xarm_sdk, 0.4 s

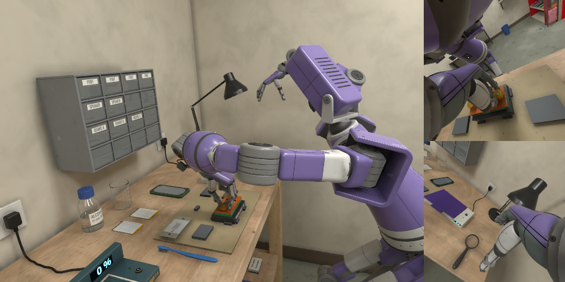R 377 -425 312, 0 0 -100, 100 0 0, 96, tips 15 -12 123, 21 106 124, 4 106 125, -13 107 122. L 478 210 64, 0 -1 -100, 99 16 0, 7, tips 9 -38 122, 25 -66 127, 6 -54 123, -11 -43 56. Base. Camera 248 986 497, 30 -92 -26, -96 -29 -8
right.set_servo_cartesian([377.3, -424.6, 312.1, -180.0, -0.1, 90.0])
right.set_gripper_position(850)
right.move_thumb(14.9, -12.0, 123.1)
right.move_index(21.1, 105.6, 124.2)
right.move_middle(3.9, 106.3, 125.3)
right.move_ring(-12.6, 106.7, 121.6)
left.set_servo_cartesian([477.9, 209.7, 63.7, -179.7, 0.5, 98.9])
left.set_gripper_position(64)
left.move_thumb(8.9, -37.9, 121.8)
left.move_index(25.3, -66.1, 126.7)
left.move_middle(5.5, -54.4, 122.8)
left.move_ring(-10.6, -42.6, 56.3)
base.move(0.0, 0.0, 0.0)

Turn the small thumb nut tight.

right.set_servo_cartesian([376.9, -423.1, 312.7, -180.0, 0.0, 90.0])
left.set_servo_cartesian([477.0, 215.1, 64.9, -180.0, -0.2, 110.1])
left.set_gripper_position(128)
left.move_thumb(13.6, -32.3, 123.3)
left.move_index(26.3, -69.0, 126.8)
left.move_middle(5.1, -56.9, 123.9)
left.move_ring(-9.6, -41.6, 56.3)
base.move(0.1, 0.1, 0.0)
